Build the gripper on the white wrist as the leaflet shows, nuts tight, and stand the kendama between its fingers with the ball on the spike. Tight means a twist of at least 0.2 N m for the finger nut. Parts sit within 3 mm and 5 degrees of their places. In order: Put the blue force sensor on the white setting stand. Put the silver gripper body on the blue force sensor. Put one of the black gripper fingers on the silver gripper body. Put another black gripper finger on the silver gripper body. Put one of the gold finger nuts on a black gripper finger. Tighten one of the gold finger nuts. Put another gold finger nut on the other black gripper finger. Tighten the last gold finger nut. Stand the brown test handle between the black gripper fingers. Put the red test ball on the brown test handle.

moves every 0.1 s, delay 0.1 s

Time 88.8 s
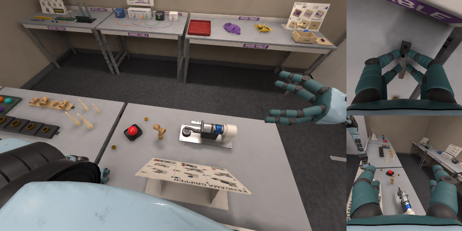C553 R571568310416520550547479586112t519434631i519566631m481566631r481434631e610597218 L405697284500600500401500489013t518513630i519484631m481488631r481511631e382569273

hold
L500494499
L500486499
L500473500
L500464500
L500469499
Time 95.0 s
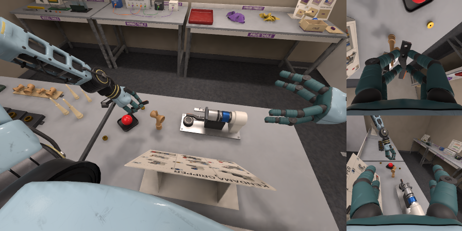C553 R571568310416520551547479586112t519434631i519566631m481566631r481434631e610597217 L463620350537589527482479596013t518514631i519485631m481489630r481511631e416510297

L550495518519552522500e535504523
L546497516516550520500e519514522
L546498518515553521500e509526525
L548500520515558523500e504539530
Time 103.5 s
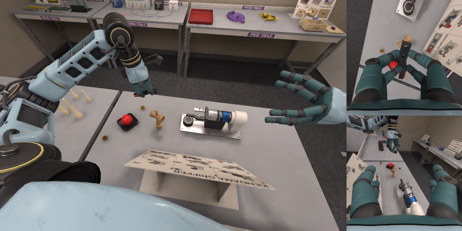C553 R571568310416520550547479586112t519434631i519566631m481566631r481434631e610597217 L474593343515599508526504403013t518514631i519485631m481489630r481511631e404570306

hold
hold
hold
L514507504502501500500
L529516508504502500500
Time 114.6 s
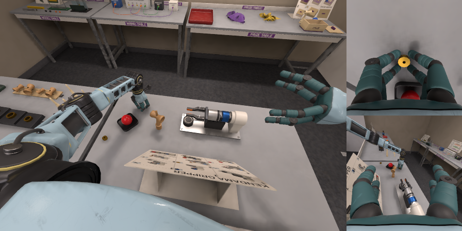C553 R571568310416520550547479586112t519434631i519566631m481566631r481434631e610597217 L451664381500600500574500433014t518515631i519485631m481485631r481515631e427587311

L500500499500500500500
Lt500496500m500505500r500495500
Lt500496500i500505500m500505500r500495500
Lt500496500i500505500m500505500r500495500
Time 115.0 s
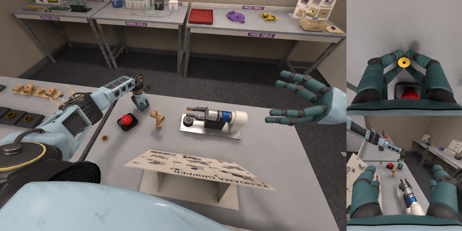C553 R571568310416520550547479586112t519434631i519566631m481566631r481434631e610597217 L451664381500600500574500433004t518510631i519490631m481490631r481509631e427587311

Lt500496500i500505500m500505500r500495500
Lt500496500i500504500m500504500
Lt500499500i500503499m500504499r500497499
Lt500495498i500508496m500509496r500491496
Lt500493496i500512494m500512494r500488494
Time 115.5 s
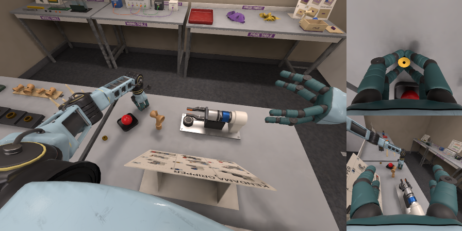C553 R571568310416520550547479586112t519434631i519566631m481566631r481434631e610597217 L451664381500600500574500433000t518508631i519493631m481493632r481507632e427587311

Lt500493497i500511495
Lt500496498i500507497m500508496r500492496
Lr500492497
hold
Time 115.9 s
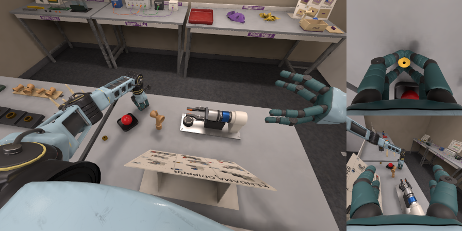C553 R571568310416520550547479586112t519434631i519566631m481566631r481434631e610597217 L451664381500600500574500433000t518507630i519494631m481494631r481506631e427587311

hold
L500493499
L500485499
L500472499
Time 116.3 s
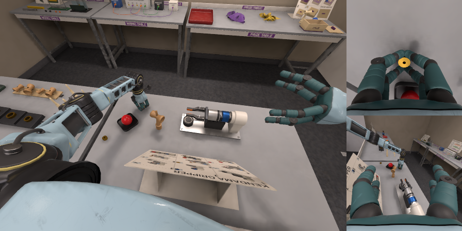C553 R571568310416520550547479586112t519434631i519566631m481566631r481434631e610597217 L451663381500600500574500433000t518507630i519494631m481494631r481506631e426586311

L500463499
L499468498i500508497m500509496r500491496
Lt500495498i500509496m500510496r500490496
L500492499t500494498i500510496m500511495r500489495
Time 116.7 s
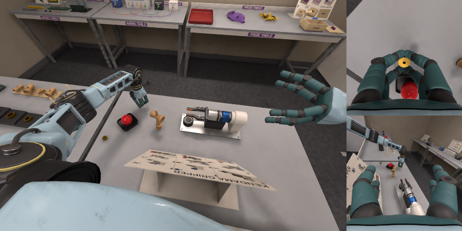C553 R571568310416520550547479586112t519434631i519566631m481566631r481434631e610597217 L451654381500600500574500433000t518507630i519495631m481494631r481506631e422583311

Lt500496499i500507497m500509497r500492497
hold
Lr500492496
L506496497501492499500
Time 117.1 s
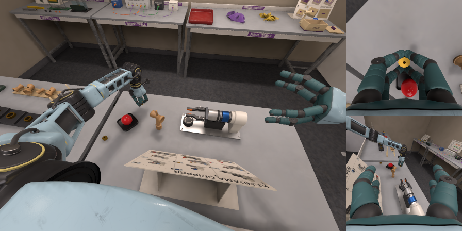C553 R571568310416520550547479586112t519434631i519566631m481566631r481434631e610597217 L451653381500600500574500433000t519507631i519495631m481494632r481506632e422583311

L518491495503478498500t500495498e500506497
L531486493505462497500
L542482491506448496500i500508497m500509496r500491496
L549480489506439494500i500509496m500510495r500490496
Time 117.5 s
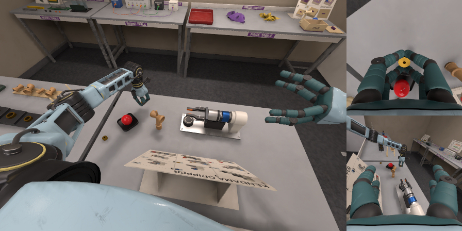C553 R571567310416520550547479586112t519434631i519566631m481566631r481434631e610597217 L458650380501600503589500454000t519507631i519494631m481494632r481506631e422585310

L554479488505432492500t500494497i500510495m500511494r500489495
L557479486503428490500
L558477485501425489500
L559477484500424489500r500488495e532514502
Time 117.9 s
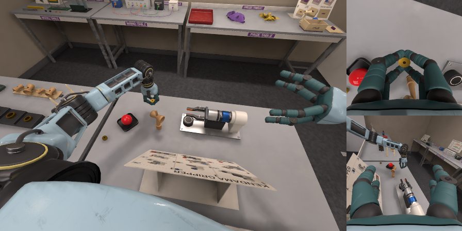C553 R571567310416520550547479586112t519434631i519566631m481566631r481434631e610597217 L475644376504599511596493525000t519506631i519495631m481494631r481506632e426588310

L559476483498424489500e538514502
L560477483497424489500e544513501
L559476482496424489500e546507503
L559477481494424490500e546498506
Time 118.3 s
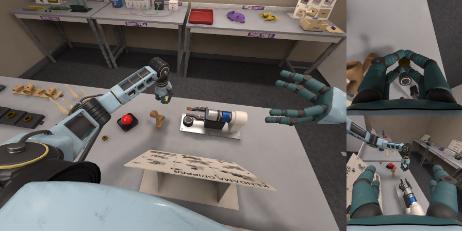C553 R571567310416520550547479586112t519434631i519566631m481566631r481434631e610597217 L494636372506599514544485588000t519506631i519495631m481494631r481506632e438592311

L558478481493425491500e545491508
L557480481492425492500e546484509
L556482481492425494500e548480508
L554486481492426496500e550479504
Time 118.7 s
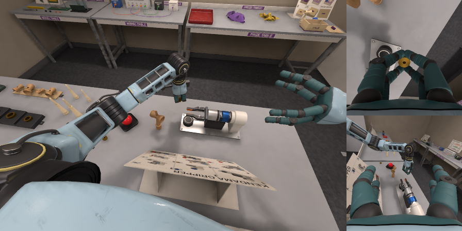C553 R571568310416520550547479586112t519434631i519566631m481566631r481434631e610597217 L512630366505599511463492593000t519506631i519495631m481494631r481505632e452588313

L551491481492429498500e551477502
L546496483492434499500
L540501485493441500500
L530503488495455501500
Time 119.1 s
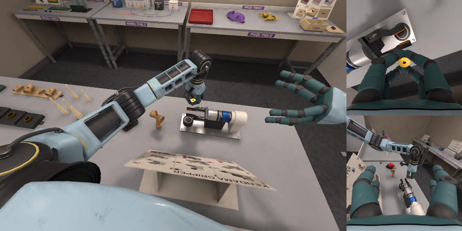C553 R570568310416520550547479586112t519434631i519566631m481566631r481434631e609597217 L529627360501600504409499540000t519506631i519495631m481494631r481505632e468582313

L517502491497472501500
L507500495
hold
Lt500496498i500507497m500509496r500492496
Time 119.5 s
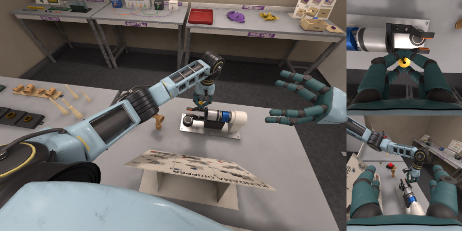C553 R570568310416520550547479586112t519434631i519566631m481566631r481434631e609597217 L535628358499600500400499509000t519506631i519495631m481494631r481505632e474580311

hold
hold
hold
hold
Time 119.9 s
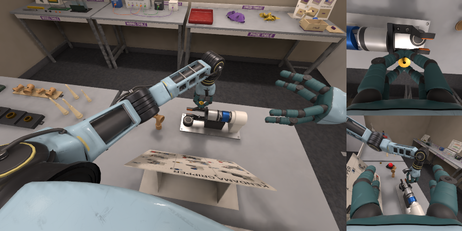C553 R570567310416520550547479586112t519434631i519566631m481566631r481434631e609597217 L535628358499600500400499509000t519507631i519495631m481494631r481506632e474580311

L497499499
hold
hold
hold
hold
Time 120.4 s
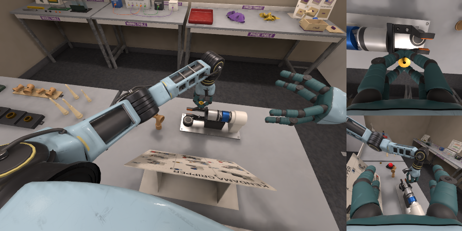C553 R570567310416520550547479586112t519434631i519566631m481566631r481434631e609597217 L535628358499600500400499509000t519507631i519495631m481494631r481506632e474580311

L498503500500500499500
L497507500
hold
hold
hold
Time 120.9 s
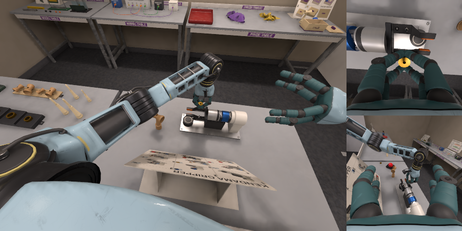C553 R570567310416520550547479586112t519434631i519566631m481566631r481434631e609597217 L534630358500600500400500509000t519507631i519495631m481494631r481506632e473581311

hold
L499500498
L499502498
L499504499
L499506499
L499508499
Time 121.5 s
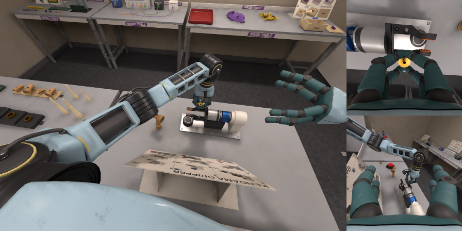C553 R570567310416520550547479586112t519434631i519566631m481566631r481434631e609597217 L535631358500600500400500509000t519507631i519495631m481494631r481506632e474581311

L498509499
hold
L498503499
L498501499500500500500
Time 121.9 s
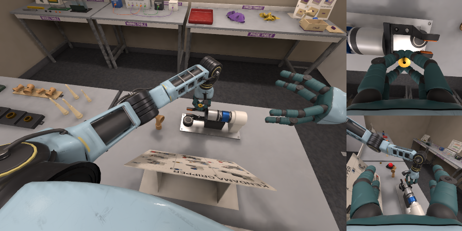C553 R570567310416520550547479586112t519434631i519566631m481566631r481434631e609597217 L535634358500600500400500509000t519507631i519495631m481494631r481506632e474582310

hold
L499500499
hold
Lt500495498
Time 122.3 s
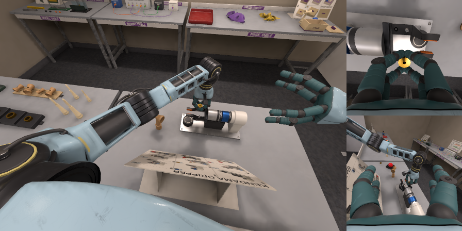C553 R571568310416520550547479586112t519434631i519566631m481566631r481434631e609597217 L535634358500600500400500509000t519505630i519496630m481497630r481504631e474581310

L498499499500513500500t500496499i500508497m500508497r500491496
L498499499500535500500t500496498i500508496m500508496
L498499499499556500500r500490495
L498500499499568500500t500495498i500509495m500509495r500489495
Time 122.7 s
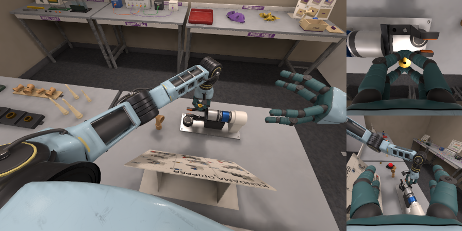C553 R570567310416520550547479586112t519434631i519566631m481566631r481434631e609597217 L535634358500600500404500529000t519504630i519497630m481497630r481504631e474581311

L498500499499573500500t499494498i500511495m500511495r500487494
L498500499500575499500i500512494m500512494r500486493
L498499500500575499500t499493497i500513493m500513493r500485492
L498500500500575499500i500513493r500484492
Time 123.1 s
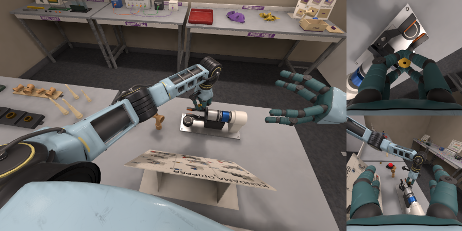C553 R570567310416520550547479586112t519434631i519566631m481566631r481434631e609597217 L535634358500600500454500589000t519504630i519497631m481497630r481505631e472579312

L498500499500575500500
L499499499500576500500i500514493
L499499499500576500500e501496500
L499499499500576500500
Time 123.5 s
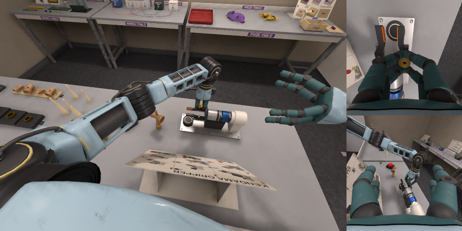C553 R571567310416520550547479586112t519434631i519566631m481566631r481434631e609597217 L535634358500600500535500594000t519503630i519496631m481498630r481505632e472577313

L498500499500575500500
L498500499500575499500
L498500499500575499500
L499499499500575499500
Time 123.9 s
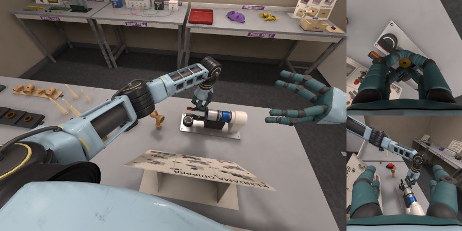C553 R571568310416520550547479586112t519434631i519566631m481566631r481434631e609597217 L534634358500600500593501538000t519503630i519496631m481498630r481505632e471576314

L499499499500576500500
L499499499500576500500
L499500499500576500500
L499500498499575499500
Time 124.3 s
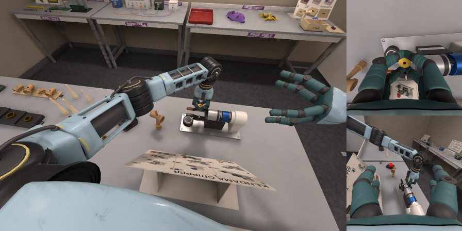C553 R571568310416520550547479586112t519434631i519566631m481566631r481434631e609597217 L535634358499600500590500456000t519503630i519496631m481498630r481505632e471574315

L498500498499575499500
L498499499499575499500
L498500499500575500500e502499499
L498500499500575500500
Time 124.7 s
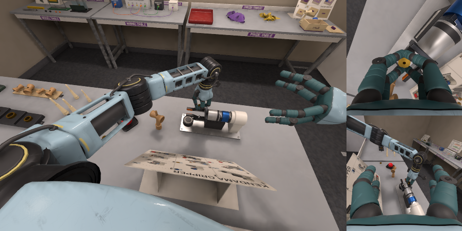C553 R571568310416520550547479586112t519434631i519566631m481566631r481434631e609597217 L535634358500600499529499404000t519503630i519496631m481498630r481505632e471573315

L498500499500575500500
L498500499500575500500
L498500499500563500500t500495497i500513493m500510495r500486492
L498499499500541500500t500500499i500504496m500502498r500494495
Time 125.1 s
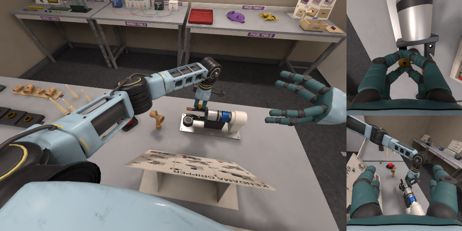C553 R570568310416520550547479586112t519434631i519566631m481566631r481434631e609597217 L534635358500600500449500414000t519504630i519496631m481498630r481505632e471572316

L498499499500520500500t500507501i500495499m500492501r500504498
Lt500509502i500491501m500489502r500508500
Lt500509502i500491501m500489502
Lt500506501i500493501m500491501
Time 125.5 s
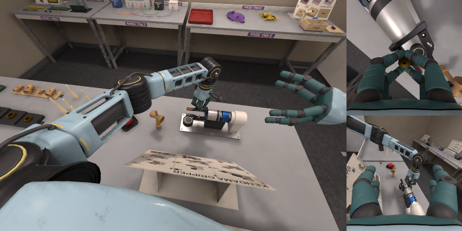C553 R570568310416520550547479586112t519434631i519566631m481566631r481434631e609597217 L534635358500600500428500430004t519511631i519490631m481491631r481510631e471572316

Lt500502500i500497500m500497500r500502500
Li500499500
Lt500499500i500501500m500501500
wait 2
L499497499500477499500
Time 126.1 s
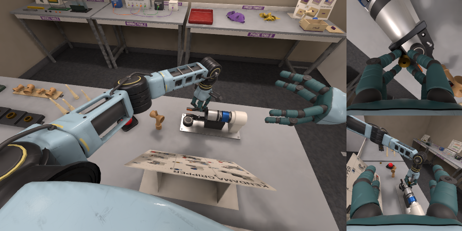C553 R571568310416520550547479586112t519434631i519566631m481566631r481434631e609597217 L534634358500600500428500430010t519513631i519487631m481487631r481513631e471572316

L499496499500454499500
L498496499500435499500
L498497499500428500500
L498498499500426500500
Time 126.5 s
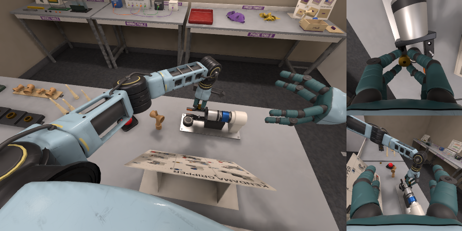C553 R570568310416520550547479586112t519434631i519566631m481566631r481434631e609597217 L534634358500600500478500402010t519513631i519487631m481487631r481513631e470572316

L499498499500425500500e504505497
L499498498500425500500
L499498498500424500500
L498499498500424500500
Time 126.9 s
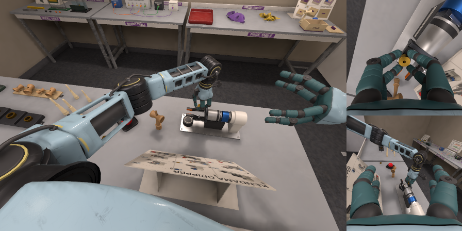C553 R570568310416520550547479586112t519434631i519566631m481566631r481434631e609597217 L535633358500600499557499418010t519513631i519487631m481487631r481513631e471574315

L498499499500424500500
L498499499500425500500
L498499499500425500500
L499499499500425500500
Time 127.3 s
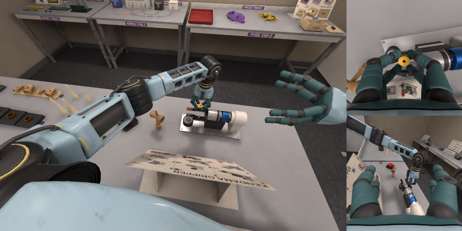C553 R570568310416520550547479586112t519434631i519566631m481566631r481434631e609597217 L534633358500600500599500488010t519513631i519487631m481487631r481513631e471575315

L499499499500425500500
L499500499500425501500e506505495
L498500499500425500500
L498500499500424500500
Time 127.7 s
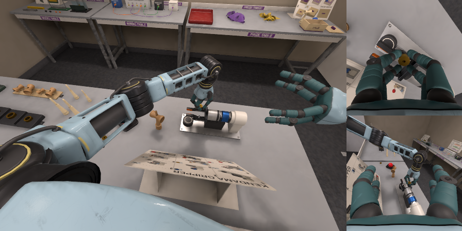C553 R570568310416520550547479586112t519434631i519566631m481566631r481434631e609597217 L535633358500600500576500565010t519513631i519487631m481487631r481513631e471576314

L498499499500424500500
L498499499499424500500
L499499498499425500500
L499500499499425501500
